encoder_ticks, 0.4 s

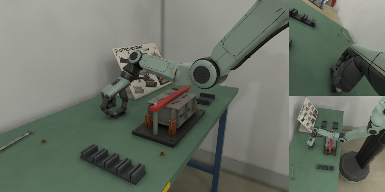R joints 40 33 63 39 -85 -73, 643 -289 15, 5 3 -100, 82 56 6, 7, tips 22 37 128, 24 73 130, 8 53 79, -13 49 71. Torso joints 657. Base. Camera 427 523 390, 9 -94 -33, -100 -9 -2
2499,2429,2770,2487,1080,1213,7,22,37,128,24,73,130,8,53,79,-13,49,71,657,0,0,2048

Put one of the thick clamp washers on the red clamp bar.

2500,2355,2979,2467,1016,1348,0,23,40,127,25,69,129,8,54,78,-13,50,70,657,0,0,2048
